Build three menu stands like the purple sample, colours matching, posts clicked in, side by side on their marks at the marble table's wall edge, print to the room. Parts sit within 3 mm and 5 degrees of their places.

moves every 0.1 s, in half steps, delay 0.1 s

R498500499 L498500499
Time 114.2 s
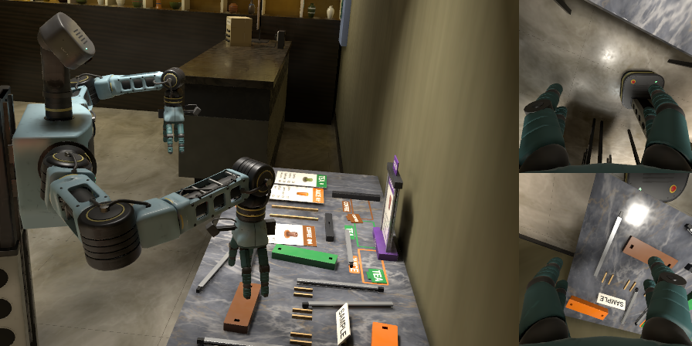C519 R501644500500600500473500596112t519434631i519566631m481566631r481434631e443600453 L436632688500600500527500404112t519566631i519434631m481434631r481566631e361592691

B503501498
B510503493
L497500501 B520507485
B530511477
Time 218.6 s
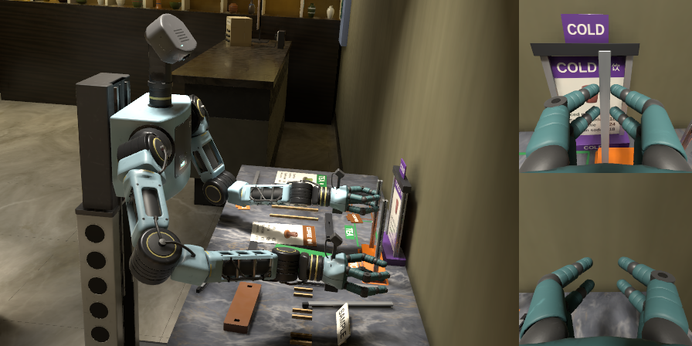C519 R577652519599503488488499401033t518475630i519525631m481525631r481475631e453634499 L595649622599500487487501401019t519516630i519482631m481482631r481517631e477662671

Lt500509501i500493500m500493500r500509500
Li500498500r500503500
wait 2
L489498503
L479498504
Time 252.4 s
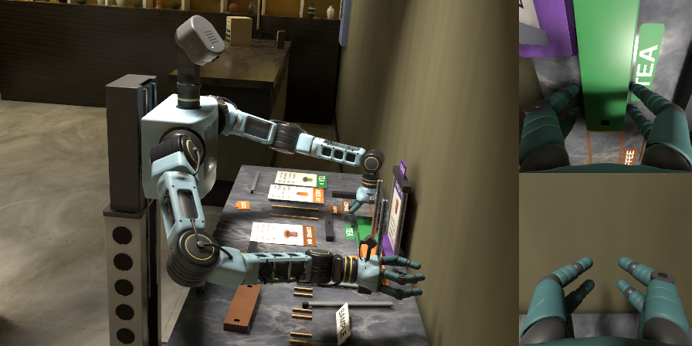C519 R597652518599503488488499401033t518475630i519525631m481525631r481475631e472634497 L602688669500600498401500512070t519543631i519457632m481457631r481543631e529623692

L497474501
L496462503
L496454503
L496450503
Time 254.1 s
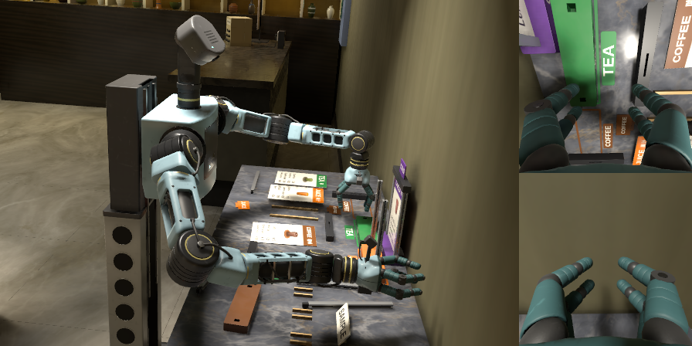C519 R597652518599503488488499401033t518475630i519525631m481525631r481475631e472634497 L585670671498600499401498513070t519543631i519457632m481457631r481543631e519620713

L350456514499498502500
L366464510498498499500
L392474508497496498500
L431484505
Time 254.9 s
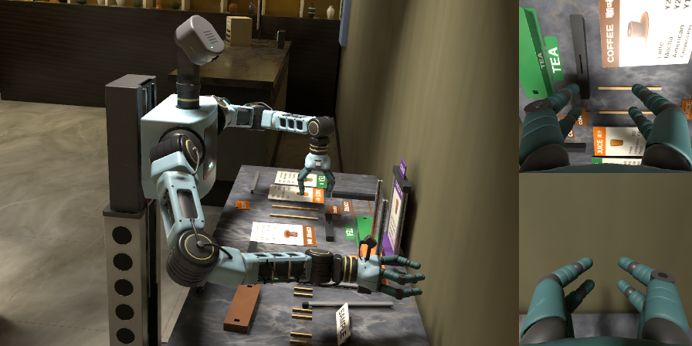C519 R597652518599503488488499401033t518475630i519525631m481525631r481475631e472634498 L557663674500600498401500511070t519543631i519457632m481457631r481543631e503615729

hold
B499499496
B498496486
B495491472
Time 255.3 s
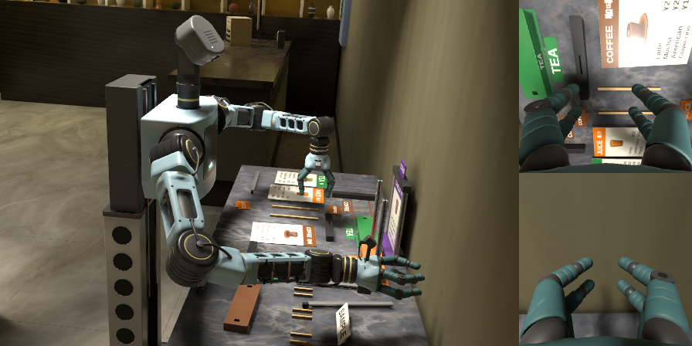C519 R595652515599503486486499401033t518475630i519525631m481525631r481475631e470634497 L557663672500600497401500513070t519543631i519457632m481457631r481543631e504615727

B492486457
B489482444
B487479434
B485477428
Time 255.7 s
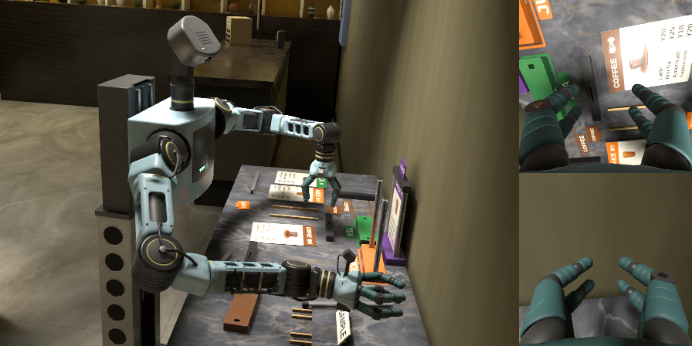C519 R573652487596503472472499404033t518475630i519525631m481525631r481475631e447634488 L560663648499600498404500527070t519543631i519457632m481457631r481543631e515615711

B484476424
B484476423
B485477426
B486479432
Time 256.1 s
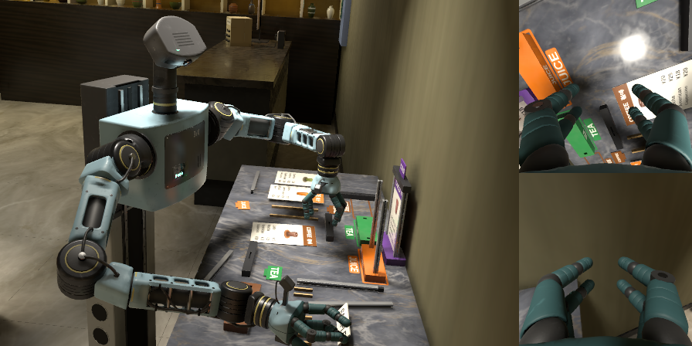C519 R534652453588503452452499412033t518475630i519525631m481525631r481475631e411634481 L556662613499600498412500548070t519543631i519457632m481457631r481543631e526615684

B488482441
B491486453
B494490468
B497495483
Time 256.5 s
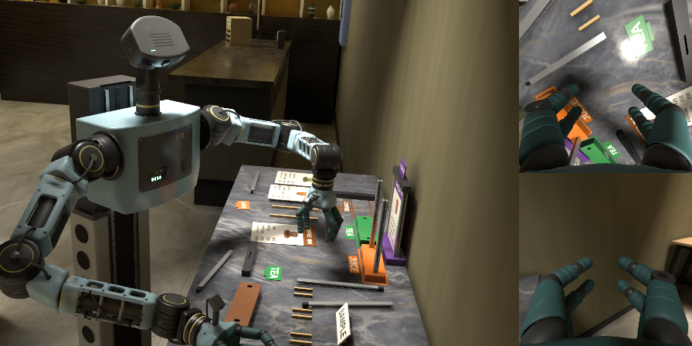C519 R506652436580503440440499420033t518475630i519525631m481525631r481475631e388634482 L549662591499600498420500560070t519543631i519457632m481457631r481543631e531615666

hold
hold
hold
hold
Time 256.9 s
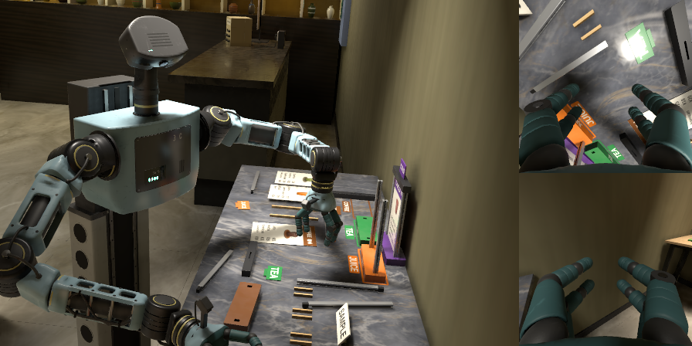C519 R505652436579503439439499421033t518475630i519525631m481525631r481475631e387634482 L550663590498600498420500560070t519543631i519457632m481457631r481543631e531615665

hold
L500498496497486496500t500493500i500506500m500507500r500493500
L506496490495470493500t500488500i500511500m500512500r500488500
L510498478490450490500t500488500i500511500r500488500
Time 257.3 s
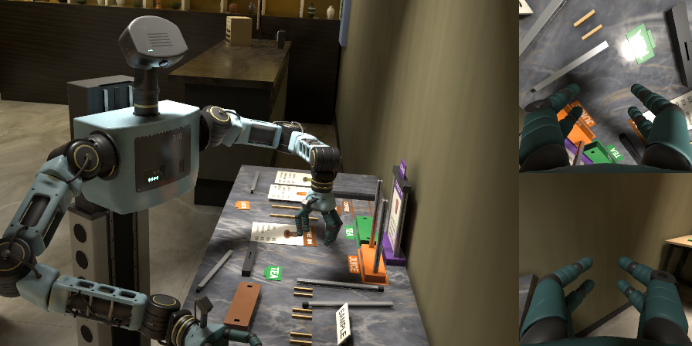C519 R504652436579503439439499421033t518475630i519525631m481525631r481475631e387634482 L550662590500600497417501556061t519537631i519461632m481462631r481538631e531615665

L516498468486436488500t500488500i500511500m500512500r500488500
L520502456485426487500i500512500m500511500r500489500
L527504448485422489500i500505500m500505500r500495500
L532506440484420491500t500496500i500506500m500506500r500495500
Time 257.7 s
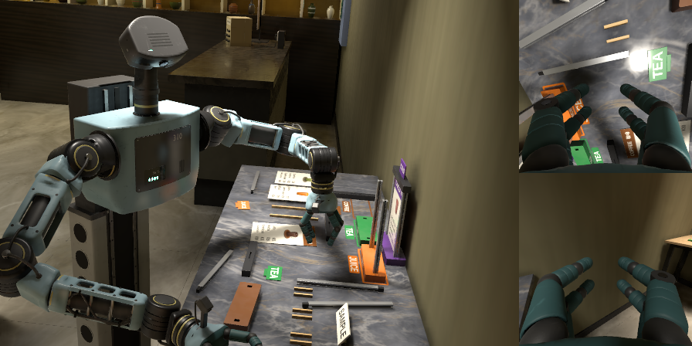C519 R504652436579503439439499421033t518475630i519525631m481525631r481475631e387634482 L553663584508599492403510522037t519526631i519473632m481474631r481526631e532617662

L536508433484420496500t500495499i500506498m500506498r500494498
L540508429483420497500t500489497i500517495m500517495r500483495
L544508426484420500500t500499500i500502500m500501500r500499500
L547508425486420504500i500498501
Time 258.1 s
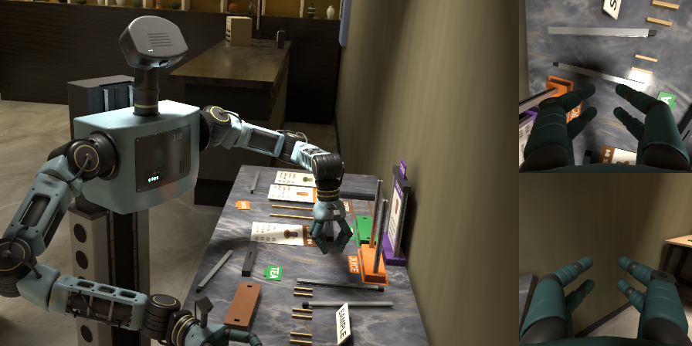C519 R504652436579503439439499421033t518475630i519525631m481525631r481475631e387634482 L559664573514598489403511478019t519518630i519483629m481484629r481516629e534622652

L547506425487418507500e512516413
L547506428490418510500e511508407
L546504430491420511500
L546504434495420513500
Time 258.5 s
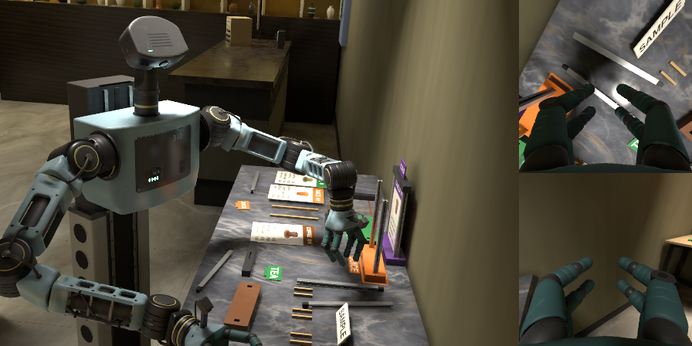C519 R504652436579503439439499421033t518475630i519525631m481525631r481475631e387634482 L567665561513599489421504438029t519522631i519477631m481478631r481522631e536624639

L543504439497420514500
L542504446498420515500
L539504451501420514500
L533504457503420515500
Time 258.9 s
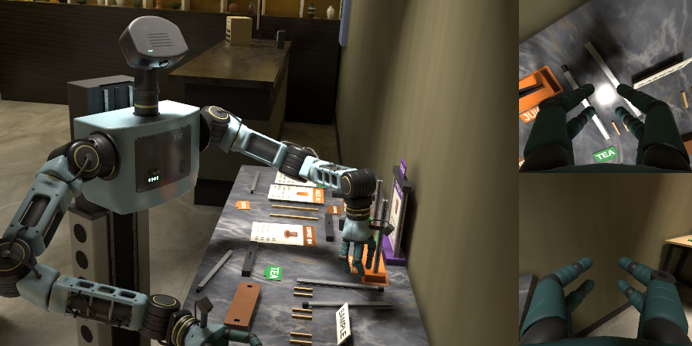C519 R504652436579503439439499421033t518475630i519525631m481525631r481475631e387634482 L574666552508599493454498411029t519523631i519477631m481477631r481522631e535623623

L528504463506422515500
L520506472505430512500
L514506483506442510500
L508504491503458506500
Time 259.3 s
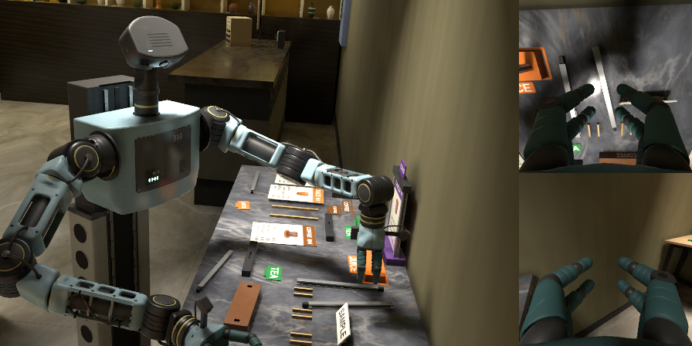C519 R504652436579503439439499421033t518475630i519525631m481525631r481475631e387634482 L578667546502600499492499400029t519523631i519477631m481477631r481522631e533619610

L505502496503472504500
L502500497502484501500
hold
L500500500500496500500
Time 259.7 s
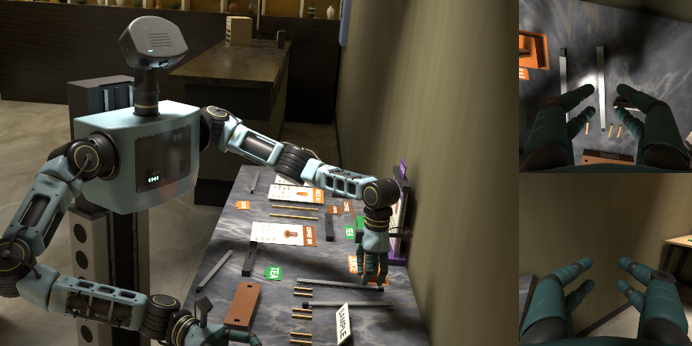C519 R504652436579503439439499421033t518475630i519525631m481525631r481475631e387634482 L578668545500600500505500400029t519523631i519477631m481477631r481522631e531618606

hold
hold
L498498503
hold
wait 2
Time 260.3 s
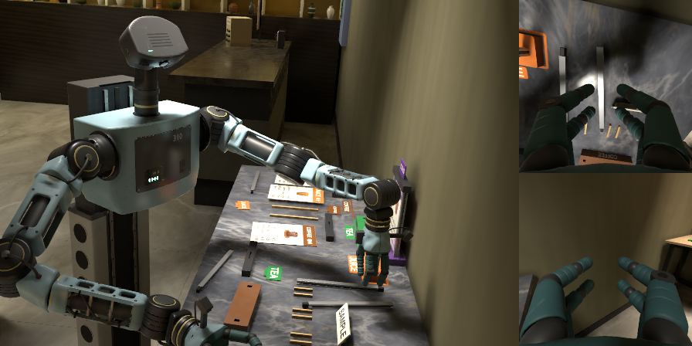C519 R504652436579503439439499421033t518475630i519525631m481525631r481475631e387634482 L578668545500600500506500400029t519523631i519477631m481477631r481522631e531618606

hold
L498500503
L499500506
hold
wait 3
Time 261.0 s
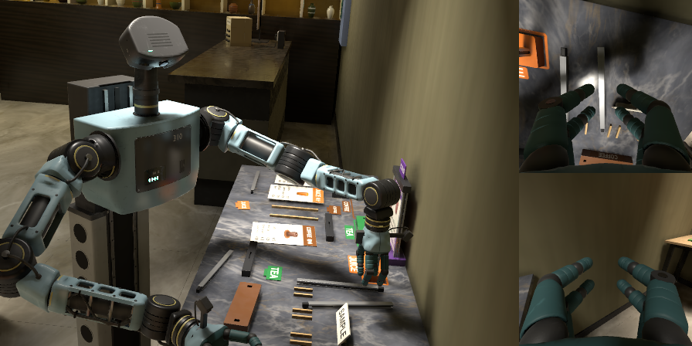C519 R504652436579503439439499421033t518475630i519525631m481525631r481475631e387634482 L579668546500600500506500400029t519523631i519477631m481477631r481522631e531618607

L501528507
L502558513500498500500
L504586518
L505592519
L505586516
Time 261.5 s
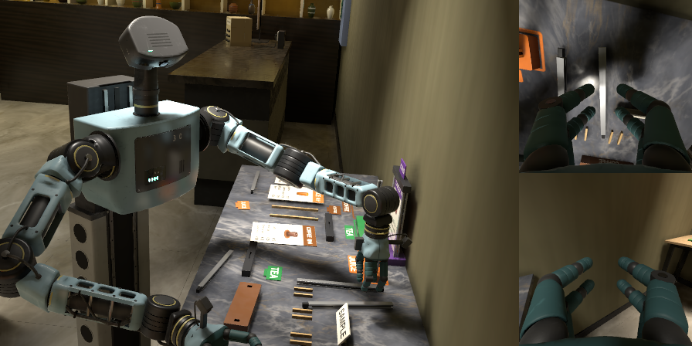C519 R504652436579503439439499421033t518475630i519525631m481525631r481475631e387634482 L579677547500600500506500400029t519523631i519477631m481477631r481522631e530622607

L501572510
L499552506
L498534503
L498518503
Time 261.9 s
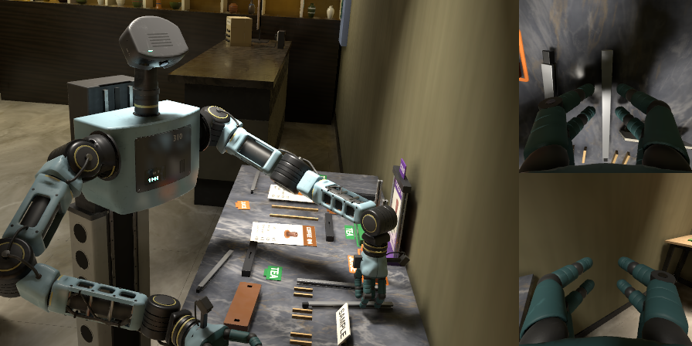C519 R504652436579503439439499421033t518475630i519525631m481525631r481475631e387634482 L580688548500600500506500400029t519523631i519477631m481477631r481522631e528624605

L498508503
hold
Lt500495500i500505500m500505500r500495500
L498502503499498502500
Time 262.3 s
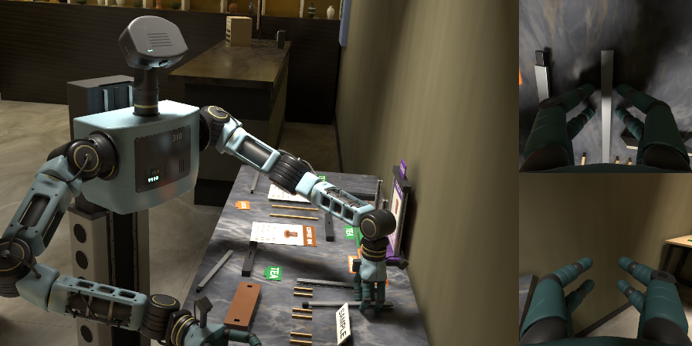C519 R504652436579503439439499421033t518475630i519525631m481525631r481475631e387634482 L580689549500600500506500400029t519523631i519477631m481477631r481523631e528624605

Li500505500
Lt500495500i500505500m500505500r500495500
Lt500495500i500505500m500505500r500495500
Lt500495500m500505500r500495500
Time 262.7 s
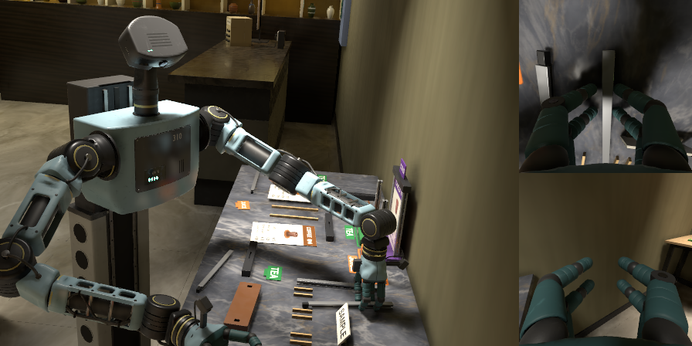C519 R504652436579503439439499421033t518475630i519525631m481525631r481475631e387634482 L580689549500600500507500400020t519517631i519481631m481482631r481517631e528624605

Lt500495500i500506500m500505500r500495500
Lt500495500m500505500r500495500
Lt500495500i500507499m500501500r500499500
Lt500500499i500507499
